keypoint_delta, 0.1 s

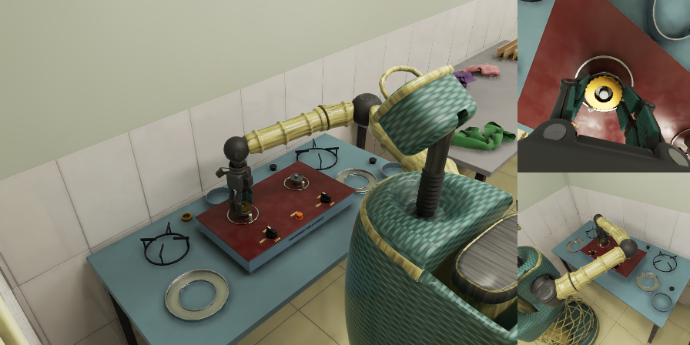R -116 951 1224, 0 100 0, 53 0 85, 58. Base. Camera 1080, -3 56 83, 100 6 0

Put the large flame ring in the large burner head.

R500502499495499492505500509 B500500500
